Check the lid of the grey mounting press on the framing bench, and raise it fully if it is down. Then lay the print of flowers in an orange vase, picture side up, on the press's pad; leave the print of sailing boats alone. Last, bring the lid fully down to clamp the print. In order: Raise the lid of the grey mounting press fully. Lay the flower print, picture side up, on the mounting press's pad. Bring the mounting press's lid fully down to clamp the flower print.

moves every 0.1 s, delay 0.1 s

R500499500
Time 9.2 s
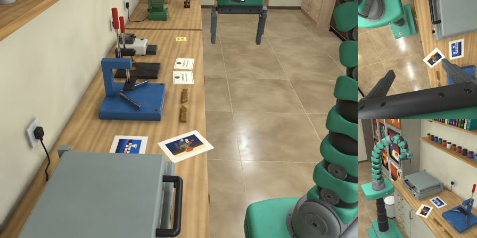C535 R538583453500600499400500504110e574524406

R500500499
R500502499e500504500
R500506499e500508500
R500510500e500512500
R500513500e500515500
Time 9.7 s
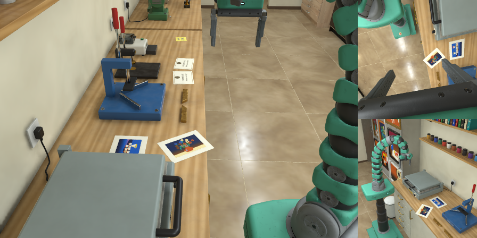C535 R538586453500600499400500504110e574527406

R500517499e500519500
R500521499e500522499
R500524500e500523499
R500526500e501523500
R500525500e501522500
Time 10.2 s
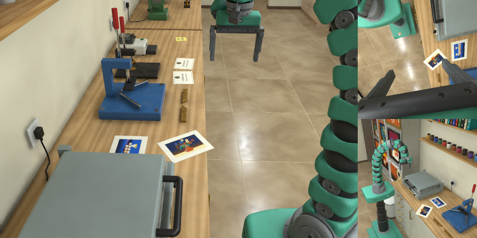C535 R538598453500600499400500504110e575538406

R500519499e500520499
R500517500e500519499
R500517500e500520500
R500519500e500520500
R500520499e501521500
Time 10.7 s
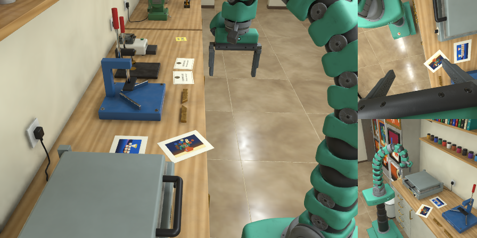C535 R538609453500600499400500504110e575549405

R500519499e501521500
R500520500e500522500
R500519500e500521500
R500521500e500521500
R500520499e500521500
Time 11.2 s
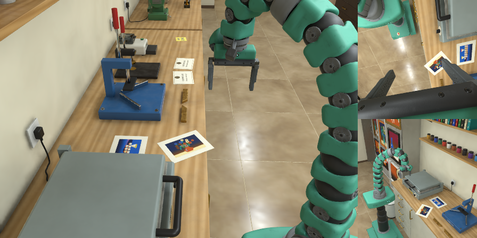C535 R538621453500600499400500503110e575560406

R500519499e500521500
R500520500e500521500
R500520500e500521500
R500519500e500521500
R500519499e500521500
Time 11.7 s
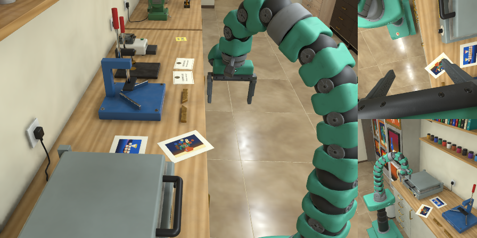C535 R538632453500600499400500504110e575572406

R500520500e500521500
R500520500e500521500
R500519500e500521500
R500519499e500521499
R500519499e500521500
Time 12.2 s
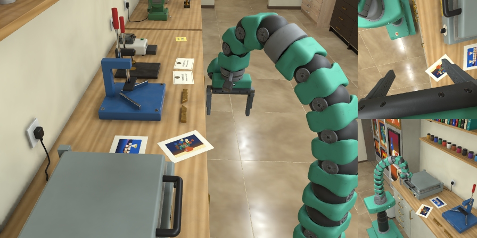C535 R538643453500600499400500504110e575583406

R500521500e500522500
R500520500e500521500
R500520499e500521500
R500519499e500521500
R500520500e500521500
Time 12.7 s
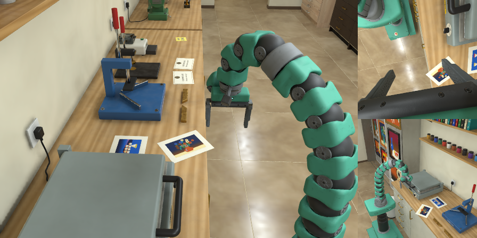C535 R538655453500600499400500503110e575594405

R500520500e500520500
R500519500e500520500
R500518500e500520500
R500515500e500519500
R500512499e500518500
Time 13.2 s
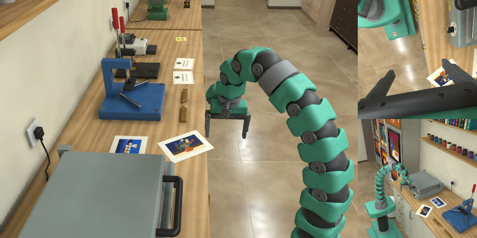C535 R538665453500600499400500504110e575605406

R500508499e500513500
R500504500e500507500
hold
hold
hold
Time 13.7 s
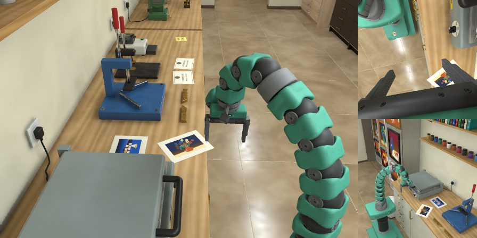C535 R538668453500600499400500504110e574609406

hold
R498501494500500502500
R494502488500500504495
R489503479500500507500
R484505472501500511484
R480506464501500514500
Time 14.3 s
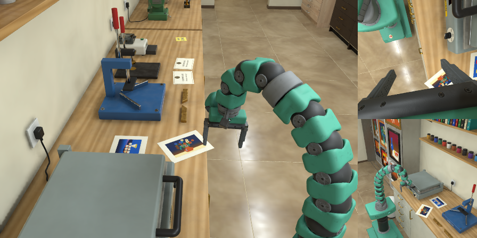C535 R534670445490600500401490503094e580608399

R477506459501500516490
R476507457500500517500
R475506456500500517490
R475506458500500517500
R476506456501500517489e527511474
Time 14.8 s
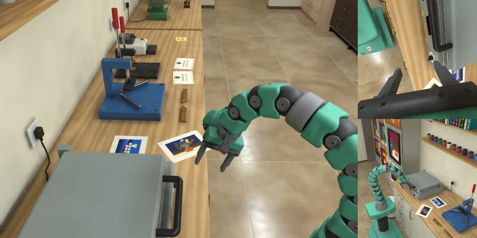C535 R521674423462592501408462503074e593611382

R477506456501500517500e526512475
R477506458500500516490
R478508465500500514500
R479511472500500512496
R480513482500500508500
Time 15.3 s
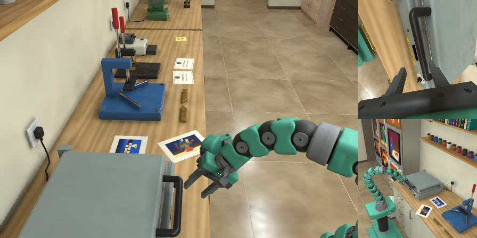C535 R508678402439579502421439503049e602617372

R482516489500500504500
R482517495
R483518499500500502496
R485517501
R487515501
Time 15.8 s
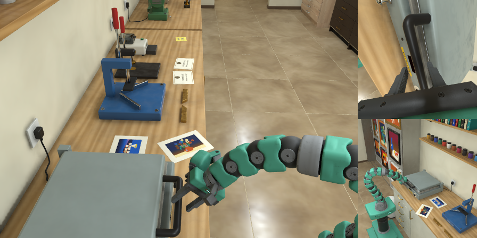C535 R499688400436577502424436503045e595620374

R490510500
R494506500
R497502500
hold
hold
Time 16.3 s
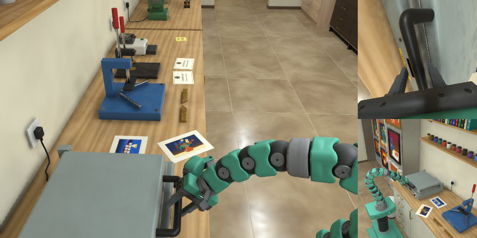C535 R496692400436576502424436503045e592620376

R500498500500500500471
hold
hold
hold
R503502500
hold
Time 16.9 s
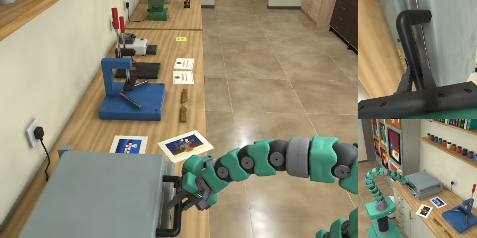C535 R495691400435576502424435503022e591620376

hold
R503502500500500499490
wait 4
R503499500
R502493500499500500500
R501481500499500502500
R498465500500501503500
R495453501500501505500
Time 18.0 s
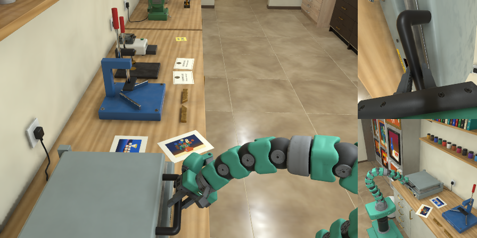C535 R495685400435576502424435502022e592618375

R491446501500501507500
R486440501500501509500
R482442501500501509500
R478443501500501509500
R474444501500501509500
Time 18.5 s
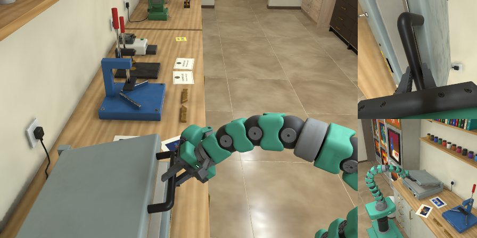C535 R490657400428569502431428502022e592612373

R471447501500501509500
R467448501500501509500
R464449501500501509500
R463453501500501508500
R461456501500501508500
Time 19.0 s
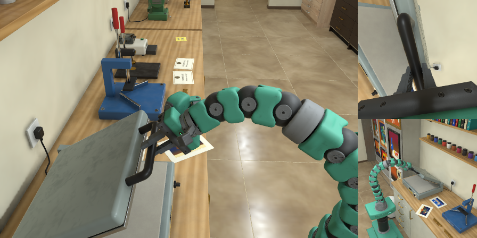C535 R475631401421561503439421502022e581607375

R457455501500500509500
R456458501500500508500
R455461500500500508500
R455465500500500508500
R458470500500500507500
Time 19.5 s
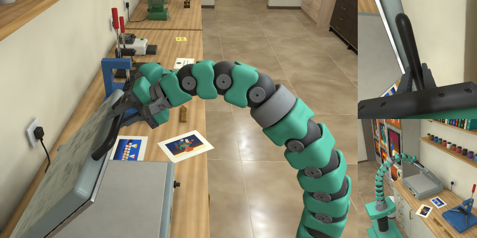C535 R455610402414551503449414502022e561606381

R464476500500499506500
R471482499500499505500
R480488499
R487492499500499503500
R493496498
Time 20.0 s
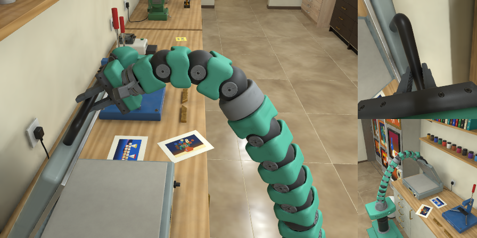C535 R442601402411546503455411502022e546609389

R497499498500500501500
hold
hold
R500499499
hold
hold
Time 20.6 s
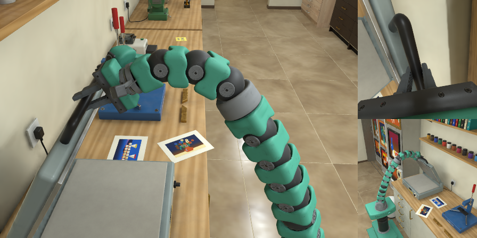C535 R441601402411545503455411502022e545609389

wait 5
R500499499500500500528
hold
hold
R500499500
hold
R503498500
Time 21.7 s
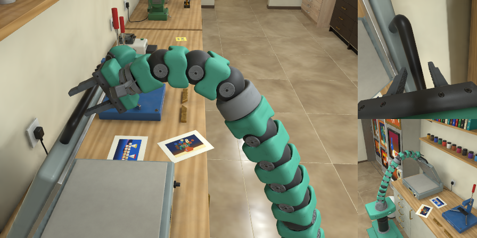C535 R441600402411545503455411502050e545609389

R509496498
R517493499
R525490500
R532491505
R536497510500500501500
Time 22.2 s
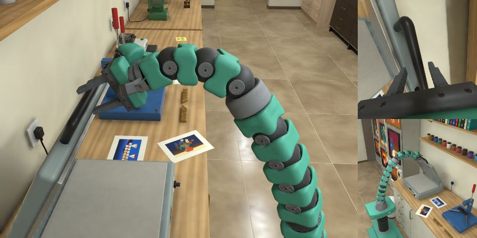C535 R449598402410544503456410502050e556606386

R534509518500500501500
R532517523500500501500
R528526528500500501500
R528529529
R528531530501501501503
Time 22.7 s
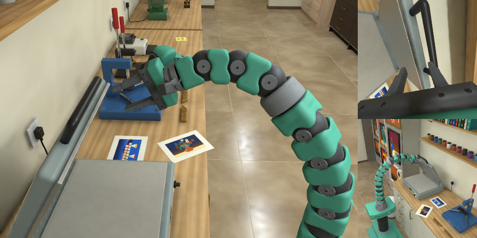C535 R466606413409542502458409502050e577605387

R528530531501501502500
R527530531
R528530530500501501500
R527530531500501501500
R528530531501500501500
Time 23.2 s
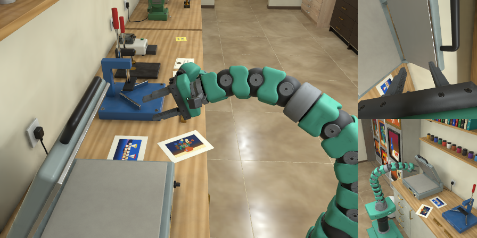C535 R481623429407538503463407502053e595611398

R527529531501500501500
R528530531500501501500
R527531531500501501500
R527530531501500501500
R527532531501500501503
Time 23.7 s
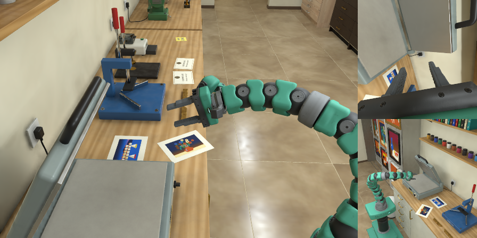C535 R496640446406534503466406502053e610623411

R527530531500501501500
R527530531500501501500
R526530531500500501500
R528530531500500501500
R527530529501500501500
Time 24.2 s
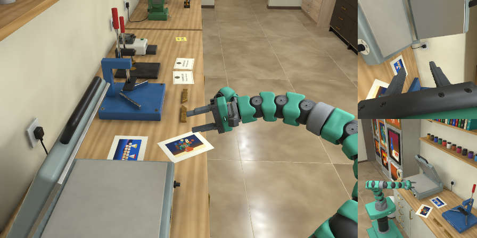C535 R511657463404530503471404502056e623639423

R527530529e514520514
R527531530500500501500e510513513
R526531531500501501503e507509514
R527530530500500501500e508511516
R527530530500500501500e508514519
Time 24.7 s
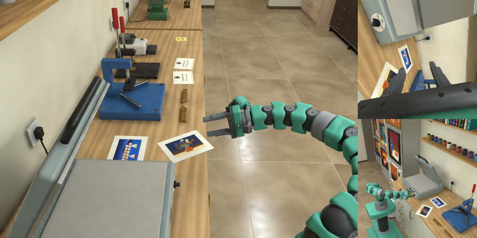C535 R526674479403526504474403501059e629649431

R527529531500500501500e508514519
R526530529500500501500e507516522
R528530531500500501500e507516523
R526531530500500502500e507519524
R521532526500500502500e505519524
